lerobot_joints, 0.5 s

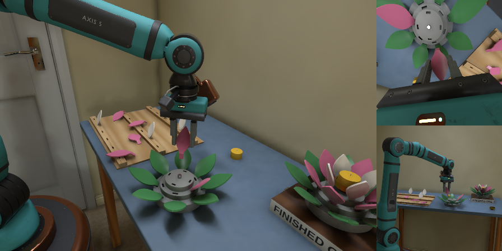R joints 39 1 108 0 71 -79, 518 -373 115, 0 0 -100, -64 77 0, 38. Camera 204 -792 406, 56 71 -42, 79 -61 2
{"j1.pos": 39.3, "j2.pos": 0.7, "j3.pos": 108.0, "j4.pos": 0.2, "j5.pos": 71.1, "j6.pos": -79.2, "grip.pos": 34}

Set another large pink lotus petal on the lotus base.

{"j1.pos": 40.4, "j2.pos": 1.9, "j3.pos": 108.8, "j4.pos": 0.2, "j5.pos": 69.2, "j6.pos": -81.1, "grip.pos": 32}
